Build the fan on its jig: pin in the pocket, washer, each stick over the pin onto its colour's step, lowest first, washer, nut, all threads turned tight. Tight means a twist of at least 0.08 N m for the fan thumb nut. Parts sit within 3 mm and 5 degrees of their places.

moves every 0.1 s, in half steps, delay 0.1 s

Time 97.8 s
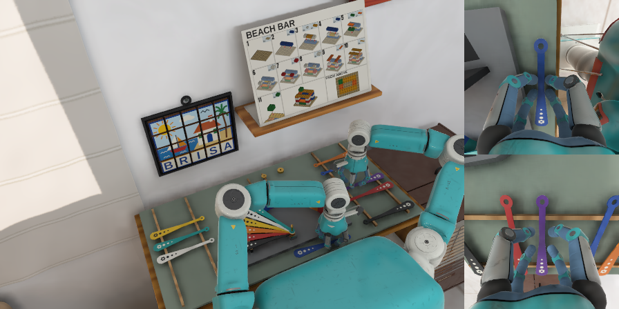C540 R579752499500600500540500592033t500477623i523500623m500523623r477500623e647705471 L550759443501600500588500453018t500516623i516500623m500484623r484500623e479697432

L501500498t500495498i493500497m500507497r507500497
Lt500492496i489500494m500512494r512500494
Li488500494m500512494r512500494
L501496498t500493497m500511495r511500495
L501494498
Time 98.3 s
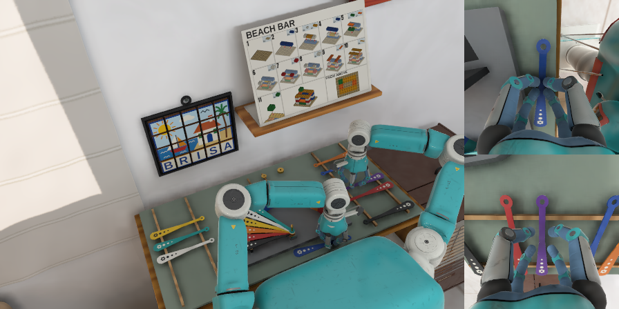C540 R579752499500600500540500592033t500477623i523500623m500523623r477500623e647705471 L550759443501600500588500453012t500513622i513500622m500487622r487500622e479697432

L501490498
L500488500
hold
L501496498
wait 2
L497482495501500502500
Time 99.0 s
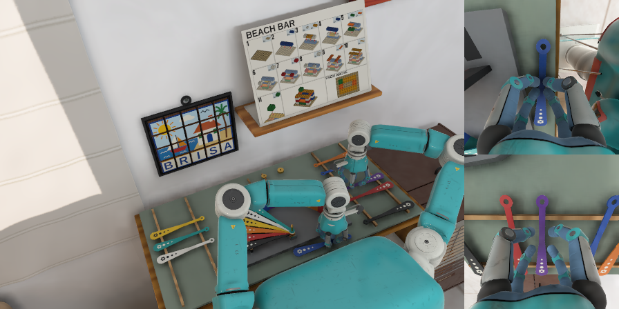C540 R579752499500600500540500592033t500477623i523500623m500523623r477500623e647705471 L550758443501600500588499453012t500512622i513500622m500487622r487500622e479696431

L491462494
L483436493502502501500
L474420495501506502500
L461422506501522504500e472468480
L451434520498542508500
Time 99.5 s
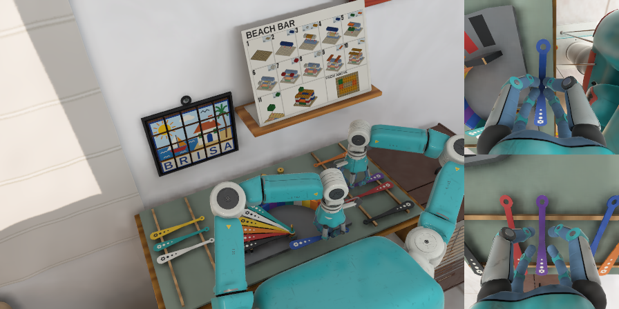C540 R579752499500600500540500592033t500477623i523500623m500523623r477500623e647705471 L545744442499600502586502450012t500512622i513500622m500487622r487500622e474689427

L444458531495558505500
L445482537494564500500
L446494539496568501500
L447498542498568501500
L449500542496568499500
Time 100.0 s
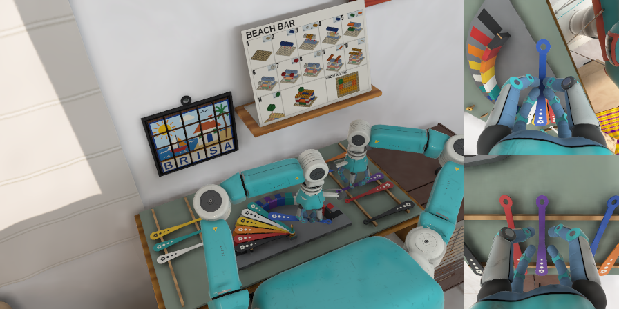C540 R579752499500600500540500592033t500477623i523500623m500523623r477500623e647705471 L530736451497600499546501411012t500512622i513500622m500487622r487500622e463695429

L451504543496568499500e467526506
L457506538498562499500e474508497
L464506534500554500500e480504497
L474506526500542500500e485510500
L483504518500526500500e489510501
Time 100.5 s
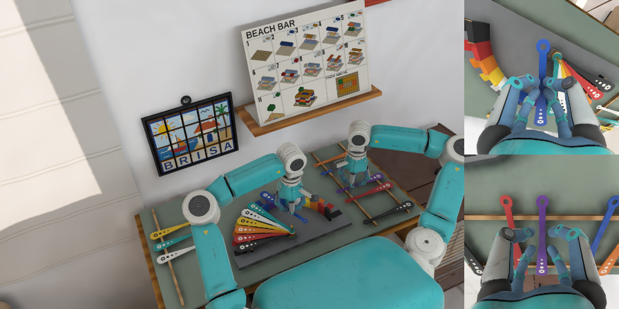C540 R579752499500600500540500592033t500477623i523500623m500523623r477500623e647705471 L518738462498600499492499400012t500512622i513500622m500487622r487500622e457699430

L492500506500514500500e494506500
L498498499e498500499
hold
hold
hold
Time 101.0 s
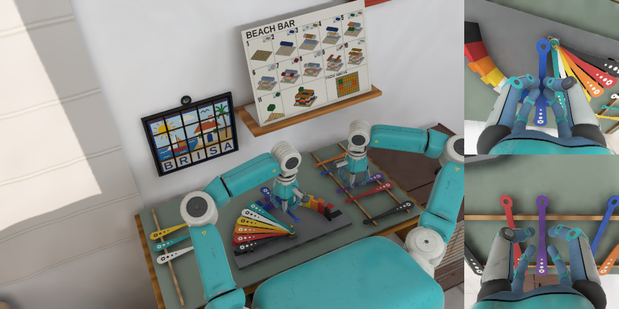C540 R579752499500600500540500592033t500477623i523500623m500523623r477500623e647704471 L517739463498600499483499401012t500512622i513500622m500487622r487500622e456699430

R501506498 L489500493
R500514500 L478500488
R500516500 L478502488501500498500
R501514498 L484502490
L493502494
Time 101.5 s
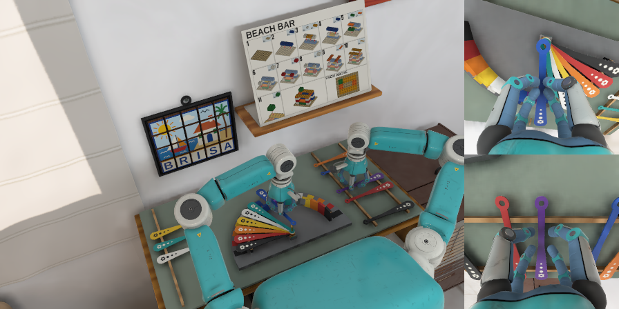C540 R579756499500600500540500592033t500477623i523500623m500523623r477500623e647706472 L513740461498600499483499401012t500512622i513500622m500487622r487500622e451700428

R502500499 L499502498
L501508498
L501510498
L500514500
L501518498
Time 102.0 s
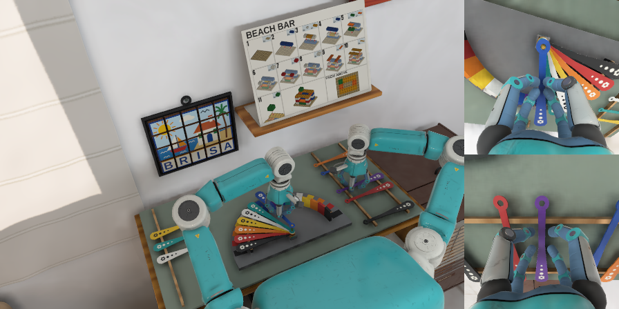C540 R579756499500600500540500592033t500477623i523500623m500523623r477500623e647706472 L512743461498600499483499401012t500512622i513500622m500487622r487500622e450702429

L501520498
L501518498
L502514499
L502510499
hold
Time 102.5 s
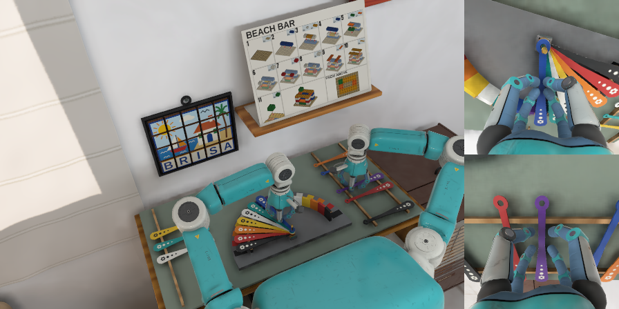C540 R579756499500600500540500592033t500477623i523500623m500523623r477500623e647706472 L512748461498600499483499402012t500512622i513500622m500487622r487500622e450704429

hold
hold
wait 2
L498498499501498498500
L496498499501498496500
hold
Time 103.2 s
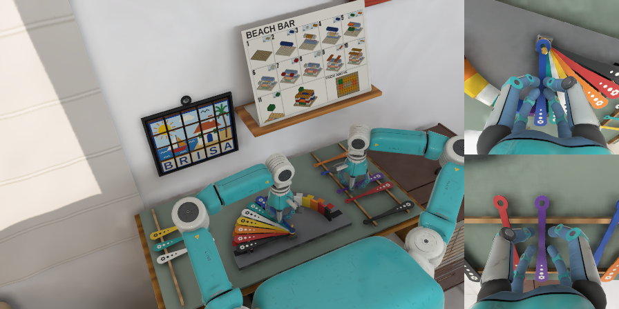C540 R579756499500600500540500592033t500477623i523500623m500523623r477500623e647706472 L512748461500600499484499401012t500512622i513500622m500487622r487500622e449705429

L501498498
hold
L501500498
hold
hold
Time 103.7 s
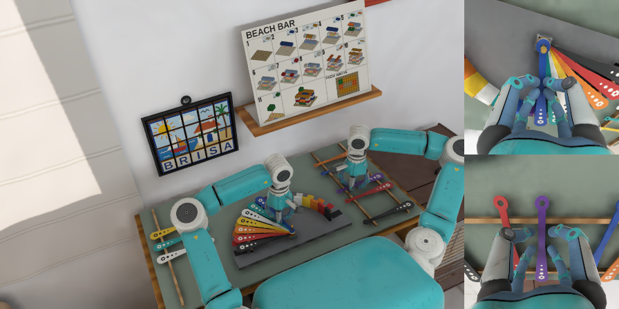C540 R579756499500600500540500592033t500477623i523500623m500523623r477500623e647706472 L512748461500600500484500401012t500512622i513500622m500487622r487500622e448705429

hold
Rt500505500i492500500m500495500r506500500 Lt500495497i491500495m500509495r509500495
Ri490500500 Lt500501499i499500498m500502498r502500498
Rt500505500i495500500m500495500 Lt500508501i507500501m500493501r494500501
Rt500505500i495500500m500494500r506500500 Lt500510501i510500501m500490501r491500501
Rt500505500i497500500m500495500r505500500 Lt500511502i511500502m500489502r489500502
Rt500502499i497500499m500497499r503500499 L501498498t500510502i506500501m500494501r490500502
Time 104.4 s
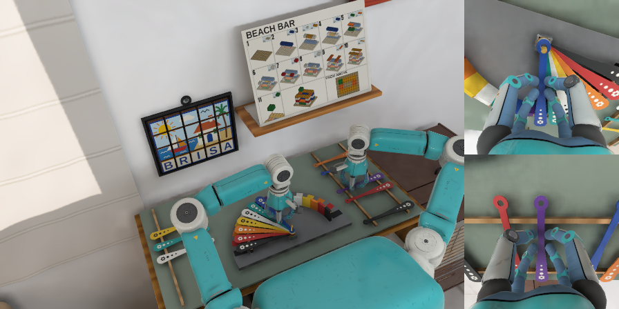C540 R579756499500600500540500592020t500483623i515500623m500517623r484500624e647706472 L512748461500600500484500401023t500518622i519500622m500481623r483500622e448705429

Rt500504497i492500496m500493496r508500496 L501496498r491500502
Rt500504497i491500495m500493496r508500495 L499494498t500506501
R501494498t500505498m500493497r508500496 L488482497502494501500r495500501
R499490498t500504499i492500497m500493497r508500497 L474470497502486501500t500497499i497500499m500504499r504500499
R495478497500498500500t500505498i491500496m500492496r509500496 L441470497500470500500t500491498i492500497m500509497r512500496
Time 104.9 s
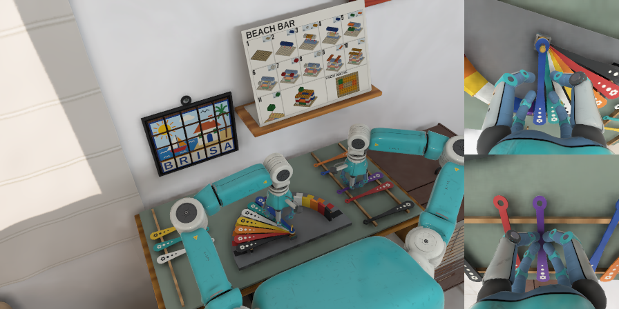C540 R579756499500600500540500592012t500487621i512500622m500513622r487500622e647706472 L510746461500600500487500401036t500527623i523500623m500477623r473500624e446703428

R487466493500492500500t500506498i490500495m500491496r510500495 L410482495501456498500t500496500i500500501m500499500r503500499
R464456478499474502500t500506497i489500494m500490495r511500494 L394494495501448498500t500498500i498500500m500501500r503500499e421494448
R441450464498456501500 L392500494500444500500t500502501i504500502m500495502r496500502e424500445
R423454455497444503500e442476522 L392506494500444500500i503500501m500497501e428506444
R412460450497436503500e434476524 L389510495500444500500r498500501
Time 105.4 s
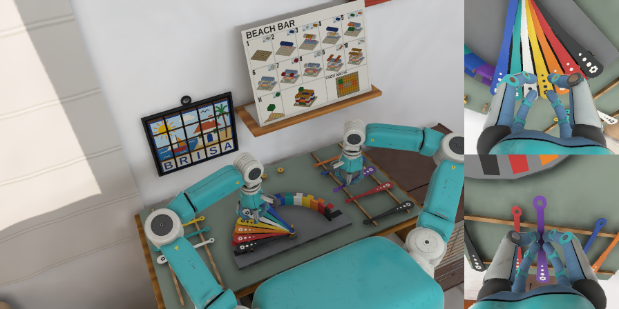C540 R570746493499600499517501599011t500487622i512500622m500512622r488500622e638701475 L485744460501600500531500405029t500522623i520500623m500479623r479500623e427703414

R409468445499432504500e425482526 L392512494500446500500
R409476445499432504500e421488525 L394516495500446500500i501500500
R407482444501432502500e414490521 L393520496500446500500
R408488442502430501500e410494518 L394522495500446500500
R406492442502430501500e403498514 L402520495499448502500
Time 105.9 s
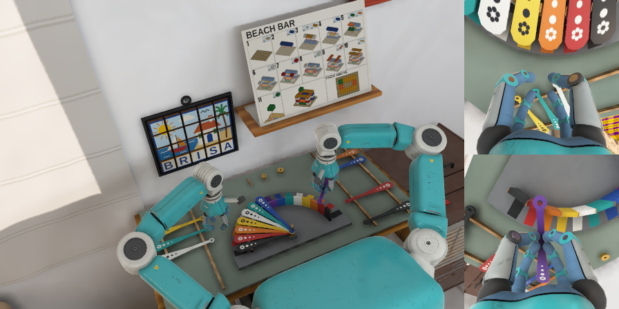C540 R545740478499600497455502589011t500487622i512500622m500512622r488500622e616698481 L455749458501600500574499432032t500523623i522500623m500477623r478500623e413706398

R408494442504430501500e401498507 L414516496499454502500
R413496446504436501500e407500500 L436512498500466500500
R422496450502442501500e415500494 L457508497502478501500
R443498464502456501500 L480502499501490502500
R465498476502472501500 L494498498
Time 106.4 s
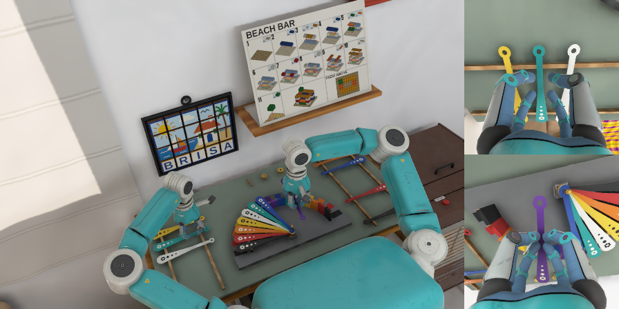C540 R522739464500600499412500548011t500487622i512500622m500512622r488500622e592697480 L437753457500600501592500460032t500523623i523500623m500477623r478500623e409708391

R485498488502486501500 L502496499500500500500
R495496495
hold
hold
hold
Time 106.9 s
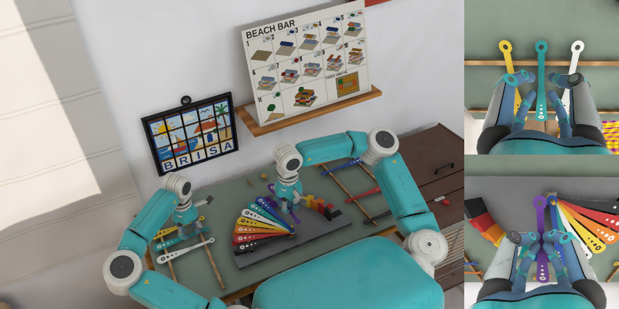C540 R519739462500600500408500540011t500487622i512500622m500512622r488500622e589697480 L437753457500600501592500460032t500523623i523500623m500477623r478500623e409708391

R488500497497502495500
R479500492496504491500
R477500492498504491500
R485502494500504494500
R493504496
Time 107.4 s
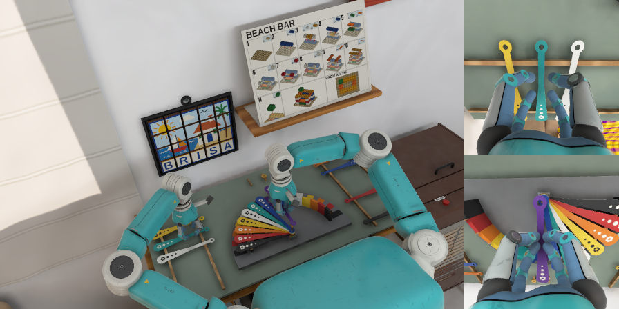C540 R515740461506600498410506542011t500487622i512500622m500512622r488500622e582698478 L437753457500600501592500460032t500523623i523500623m500477623r478500623e409708391

R497504497501500498500
R501506498
R501510498 L501498498
R501518498
R501526498
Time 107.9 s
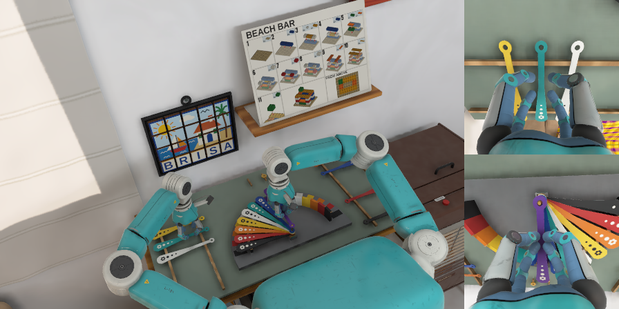C540 R514743460507600499410507542011t500487622i512500622m500512622r488500622e582699478 L437753457500600501592500460032t500523623i523500623m500477623r478500623e409708391

R501520498
R501510498
R501502498
hold
hold
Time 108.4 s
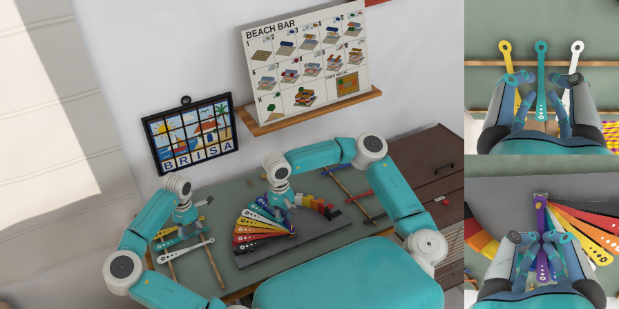C540 R514747460507600499410507542011t500487622i512500622m500512622r488500622e582701479 L437753457500600501592500460032t500523623i523500623m500477623r478500623e409708391

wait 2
R500496500502500494500
R500496500503502490500
R501498498
R502500499501500498500
hold
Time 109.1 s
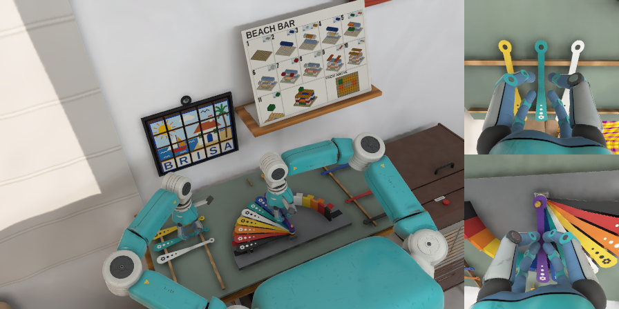C540 R515747461511599500410510543011t500487622i512500622m500512622r488500622e580701478 L437753457500600501592500460032t500523623i523500623m500477623r478500623e409708391

hold
hold
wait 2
Rt500505497i491500495m500492496r509500495
Rt500499499i499500498m500499499r502500498
Rt500492501i508500501m500507501r493500500
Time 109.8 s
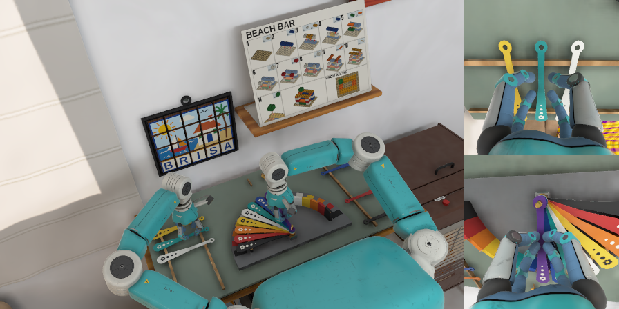C540 R515747461511599500410510543012t500487622i512500622m500512622r487500622e579701478 L437753457500600501592500460032t500523623i523500623m500477623r478500623e409708391

Rt500490501i511500501m500510501r490500501
Rt500491502i512500502m500512502r489500501
Ri507500501m500508502r493500501
R501496498i505500501m500507502
R500494500r499500500
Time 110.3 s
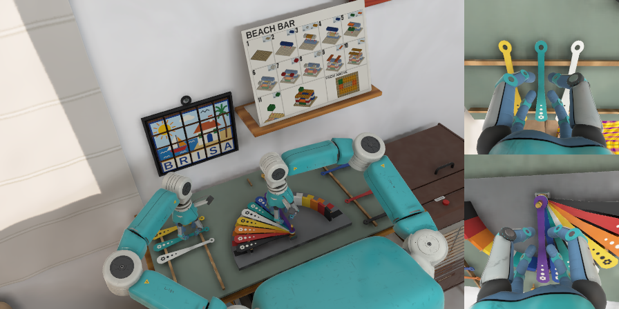C540 R515747461511599500410510543030t500477623i523500623m500521622r477500623e580701478 L437753457500600501592500460032t500523623i523500623m500477623r478500623e409708391

R507480506500504500500i501500500m500505501
R517468515504512501500i499500500m500504501
R539468539507530504500i499500500m500499500e550478505
R560476562511544507500e578480510
R572484573510552509500
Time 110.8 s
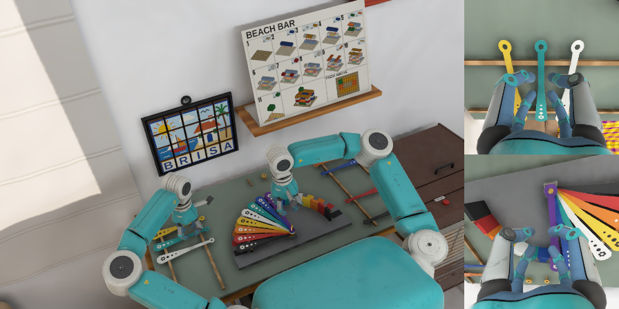C540 R522741469508600502421505561034t500477623i523500623m500525624r477500623e590697479 L437753457500600501592500460032t500523623i523500623m500477623r478500623e409708391

R573492575510554509500
R575500576512556509500m500499500
R576508574511556511500
R576514574509556513500e585508498
R576518574509556513500
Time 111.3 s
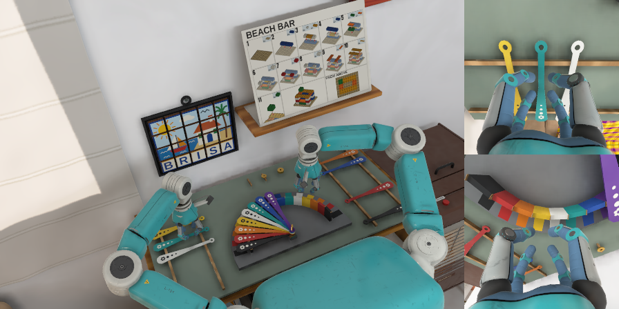C540 R542742491500600509462492592033t500477623i523500623m500523623r477500623e614698481 L437753457500600501592500460032t500523623i523500623m500477623r478500623e409708391

R574520571509556513500
R572524571509556513500
R572524573507556514500
R572524573505554514500
R564526569501550513500
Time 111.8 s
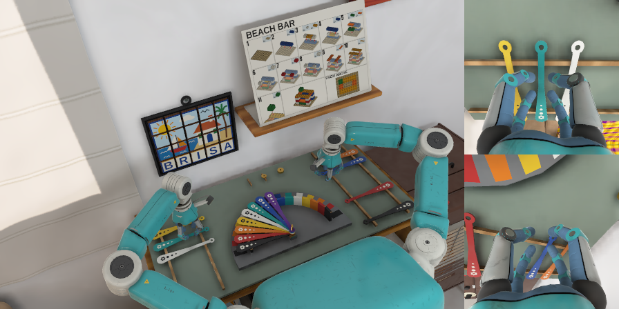C540 R561749511494598516515485598033t500477623i523500623m500523623r477500623e633704479 L437753457500600501592500460032t500523623i523500623m500477623r478500623e409708391

R554524562499544510500e527512493
R538518545497532505500
R523510529498520501500
R511506513
R503502503500502500500
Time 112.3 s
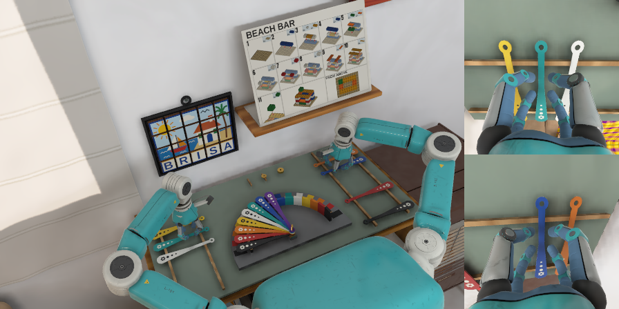C540 R570754523494599516540488591033t500477623i523500623m500523623r477500623e637706478 L437753457500600501592500460032t500523623i523500623m500477623r478500623e409708391

R501498498
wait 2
R501498498496500499500
R500502500492500498500
R498506501489500495500
R498508499487500494500
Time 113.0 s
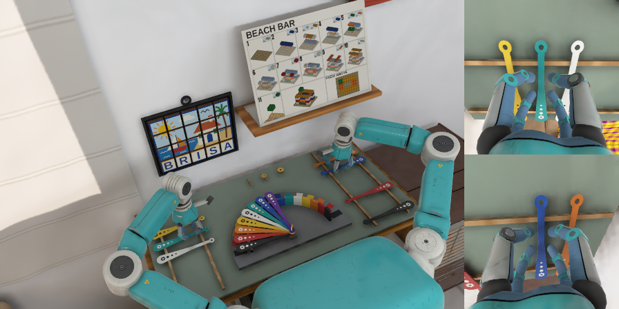C540 R569755523495599512540491591033t500477623i523500623m500523623r477500623e634707479 L437753457500600501592500460032t500523623i523500623m500477623r478500623e409708391

R500504500488500497500
R502502501492500498500
hold
hold
hold
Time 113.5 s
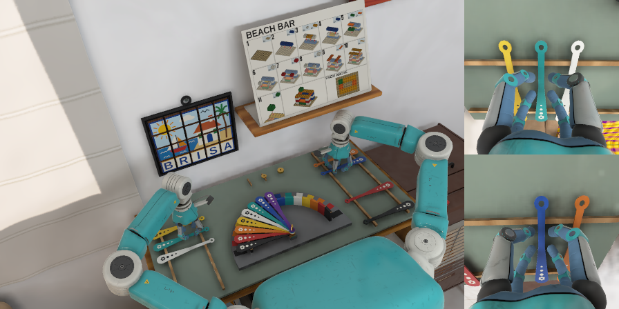C540 R569757523498600505540497591033t500477623i523500623m500523623r477500623e632708481 L437753457500600501592500460032t500523623i523500623m500477623r478500623e409708391

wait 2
R501496498t500506500i495500500m500494500r508500500
R501494498500498500500r510500500
Rt500506500i495500500r507500500
Rt500506500i494500500m500494500r505500500
Ri495500500m500495500r503500500
Rt500503499i496500499m500496499r503500499
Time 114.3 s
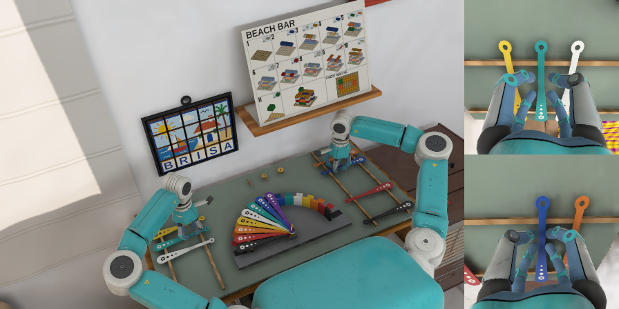C540 R569756523498600504540497592019t500485624i517500624m500517624r485500623e632708481 L437753457500600501592500460032t500523623i523500623m500477623r478500623e409708391

Rt500505497i492500496m500492496r508500496
Rm500492495r509500495
R501496498504500501500t500506497i492500496m500491496r509500496
R501492498510502503500i493500496m500492496r509500496
R501488496515502506500t500505498i491500496m500490496r510500496
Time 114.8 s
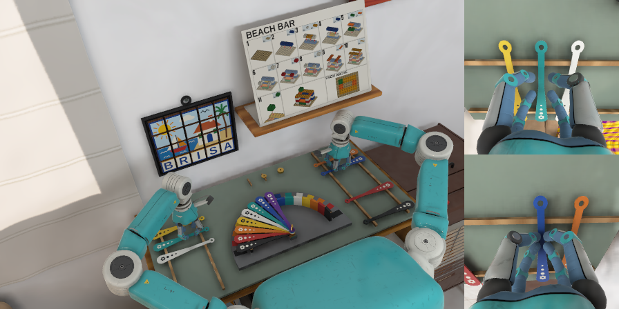C540 R569756523497600508540494591011t500488622i513500622m500513622r488500622e633707480 L437753457500600501592500460032t500523623i523500623m500477623r478500623e409708391

R500484494517498507500t500506497i490500495m500489495r511500495
R488474474515488504500t500507497i489500495m500488494r512500494
R473464454512476503500
R455458434504464499500
R443460425499454496500
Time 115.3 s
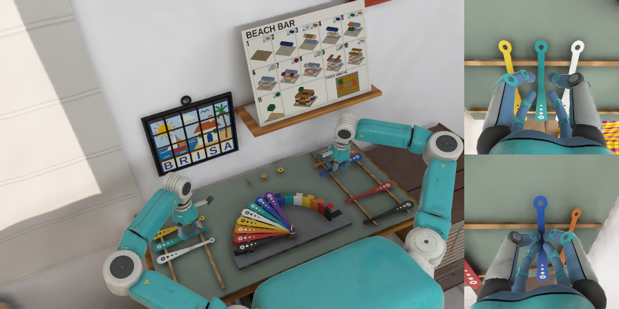C540 R564749514491598518525485596011t500489622i513500622m500513623r488500622e636704477 L437753457500600501592500460032t500523623i523500623m500477623r478500623e409708391

R436464421495450495500t500506497i491500495m500489495r511500495e463478507
R434468420493448494500t500505497m500491495r510500495e457476507
R434470420493448494500i492500496m500491496r509500496
R432474420495446495500t500504498i493500497m500492496r508500496
R431480417495446495500i494500497m500493496
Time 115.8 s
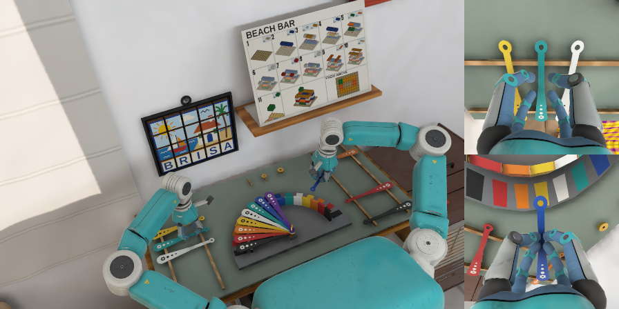C540 R546741492490599509476489596011t500489622i513500622m500513623r488500623e624699480 L437753457500600501592500460032t500523623i523500623m500477623r478500623e409708391

R431486417496444493500
R431488417498444493500r507500496
R433492418497444495500e425490503
R438494423497448497500e428488497
R443494433499454498500
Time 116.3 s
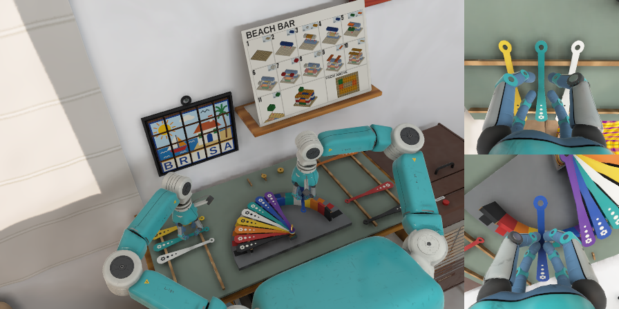C540 R529739470494600502431494572011t500489622i513500622m500513622r488500622e604696481 L437753457500600501592500460032t500523623i523500623m500477623r478500623e409708391

R458496449499466498500i493500496m500492496r509500496
R474498466498478499500i492500496m500491496
R488496482500488500500t500505498
R496496493500496500500
hold
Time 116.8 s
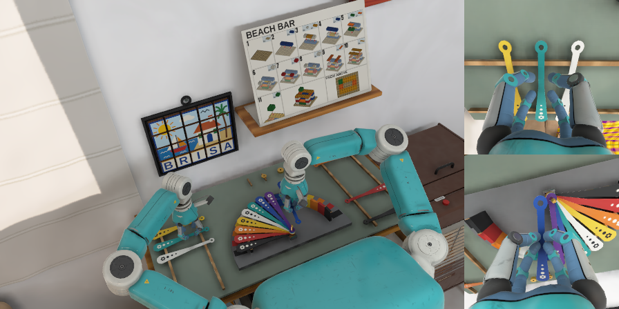C540 R522739462495600500418496557011t500489622i513500622m500513623r488500623e595696480 L437753457500600501592500460032t500523623i523500623m500477623r478500623e409708391

Rt500504498i494500497m500493496r508500496
Rt500503498i495500497m500494497r506500497
Rt500502499i496500498m500495498r505500498
Rt500501499i497500498m500496498r504500498
Rt500502499i496500498m500495498r505500497
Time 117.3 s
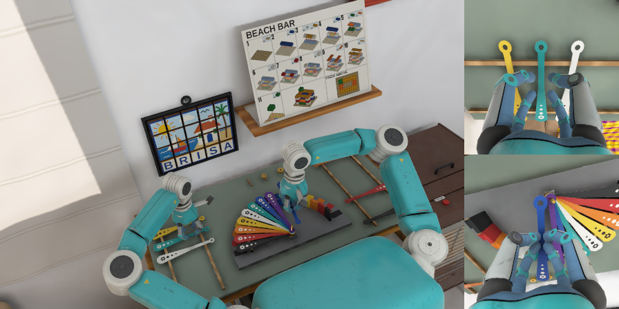C540 R522739462495600500418496558011t500488622i513500622m500513623r488500623e595696480 L437753457500600501592500460032t500523623i523500623m500477623r478500623e409708391

Rr506500497 L501498498
R490500497499502496500t500503498i494500497m500493496r507500496 L501506498
R481502495498504491500t500504498i493500497m500492496r508500496 L500514500
R479502494498504491500t500505498r509500496 L498516499
R485502496499504496500t500506497i491500495m500489495r511500494 L501514498
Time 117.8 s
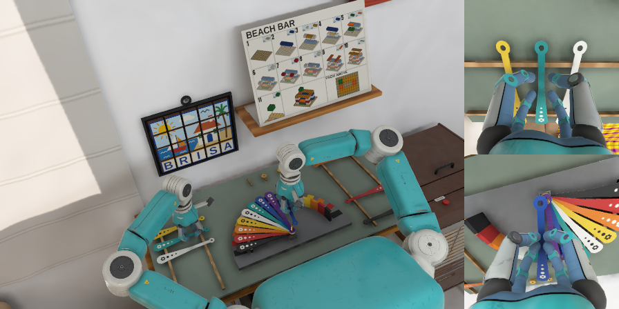C540 R519740461500600499420501559011t500488622i513500622m500513622r488500623e590696479 L437756458500600500592500460032t500523623i523500623m500477623r478500623e408709391

R492502498i490500495m500489494
R498504499i491500495m500490495
R501508498t500505497i492500496m500491495r509500495
R501510498m500492496
R501516498t500504498i493500497r508500496
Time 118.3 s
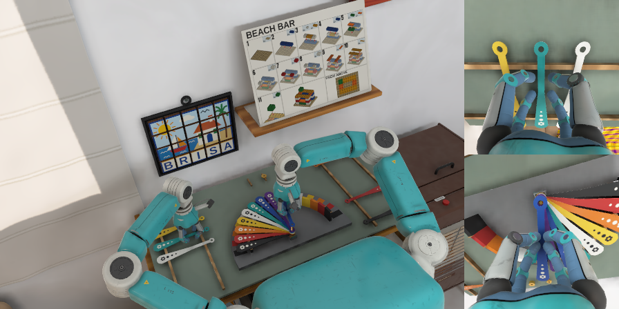C540 R518742461500600499420501560011t500488622i513500622m500513623r488500623e589697479 L437757457500600501592500460032t500523623i523500623m500477623r478500623e408710391

R501522498i493500496r509500495
R501520498t500505497i491500495m500490495r510500495
R501510498
R501502498
Rt500506497r511500494
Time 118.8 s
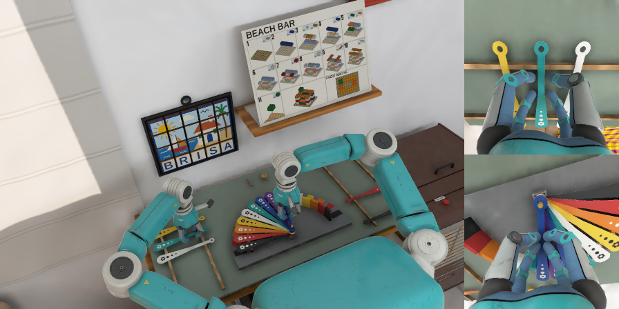C540 R518746461500600499420501560011t500488622i513500622m500513623r488500623e589699480 L437757457500600501592500460032t500523623i523500623m500477623r478500623e408710391

Rt500507497i490500495m500488494r512500494
Ri489500494r512500493
hold
Ri490500495m500489494r512500494
Rt500506497i491500496m500490495r510500495
Rt500505497i492500496m500491495
Rt500504498i493500497m500492496r509500496 Lt500496500i496500500m500505500r504500500
Rt500501498i497500497m500496497r504500497 Lt500495500i495500500r505500500
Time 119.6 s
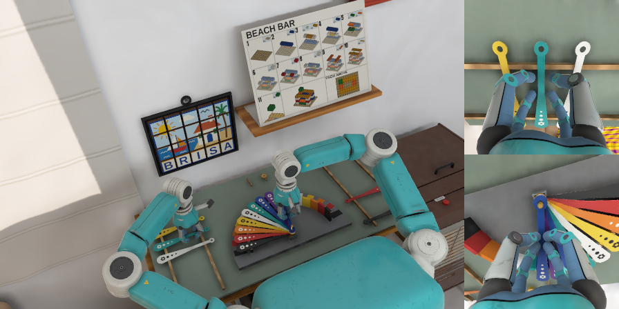C540 R518746461500600498420501560011t500489622i513500622m500513623r488500623e589699480 L437757457500600501592500460031t500522623i522500623m500478623r478500623e408710391

Rt500494500i504500499m500504499r496500499 Lt500495500i495500500m500505500r505500500
Rt500489501i509500501m500509501r490500501 L500498500t500495500i494500500m500506500r505500500
Rt500489502i511500502m500511501r489500501 Lt500495500i494500500m500506500r505500500
Rr491500501 Lt500497499i496500498m500504498r504500498
Ri504500500m500504500 Lt500495497i491500496m500508496r509500496
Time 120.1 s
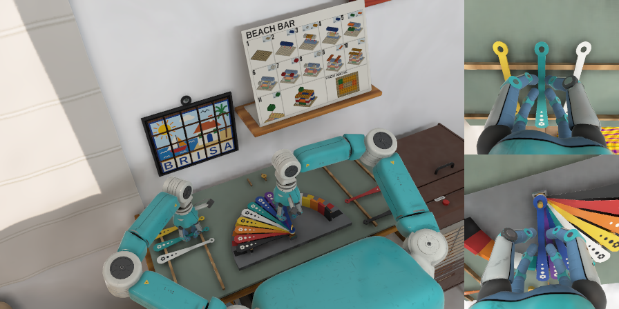C540 R518746461500600498420501560030t500478623i522500623m500522623r479500623e589699480 L437757458500600501592500460017t500515623i516500624m500485624r484500623e408710391

R501496498i501500500m500501500r498500500 Lt500492495i487500493m500512493r513500493
R502492501 Lt500493496i490500495m500509495r509500495
R505480505500504500500 L501496498t500497499i495500498m500505498r506500498
R511470513502510501500 L501492498t500497499i494500497m500507497r507500497
R527468538508520502500 L502484499t500496498i492500496m500508496r508500496
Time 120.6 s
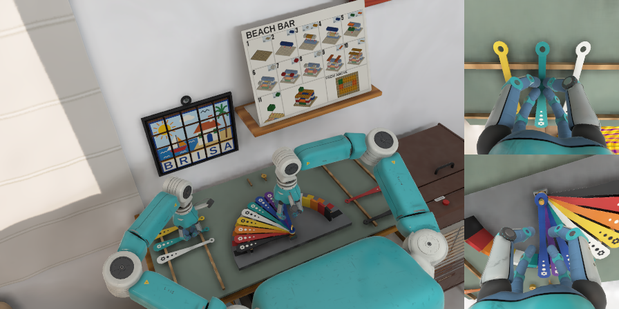C540 R519743463500600499422501563032t500477624i523500623m500523623r477500623e590697480 L437757458500600500592500460011t500512621i512500622m500488622r487500622e408710391

R544474561512532503500e556484500 L507474498500504500500t500495497i491500495m500509495r510500495
R555486575513540506500e568488502 L527466501500518500500m500510495
R556494579513544507500e570496502 L551462501500536500500
R558500579512544509500e567506503 L574464501500552500500
R558506579512544509500e566508501 L588470503500564500500
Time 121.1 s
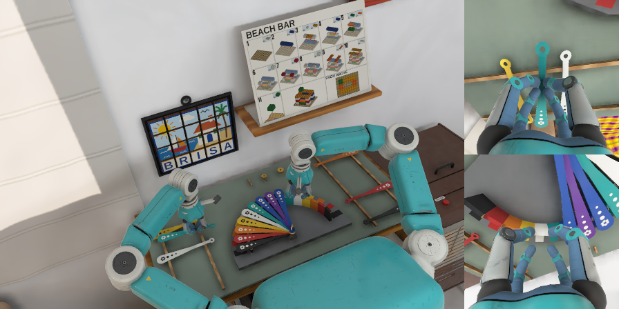C540 R532740483495599511450489586032t500477624i523500623m500523623r477500623e607696481 L447749458501600501579500439011t500512621i512500622m500488622r488500622e411707396

R556510579513542512500e565510499 L594476504500568500500
R556514577513542512500e563514498 L596480505500568500500
R556516577513542514500e559516497 L594484504500568500500
R556518577512542516500e557518495 L595486502500568500500
R556518577510542515500e553520494 L595488502500568500500
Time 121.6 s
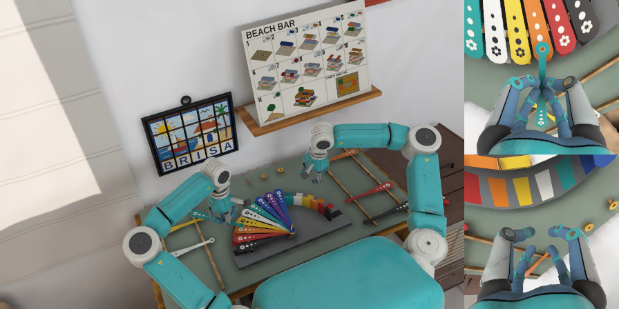C540 R546744506490596525489474596032t500477624i523500623m500523623r477500623e624699480 L472745460501600500527500404011t500512621i512500622m500488622r488500622e422704410

R558518578510542517500e550520492 L594488504501568498500
R556518577511542520500 L594486504501568498500
R555520575509540519500 L596486503502568501500
R550518569508536517500 L596488505502568501500
R542514561507530514500 L592488504500566500500
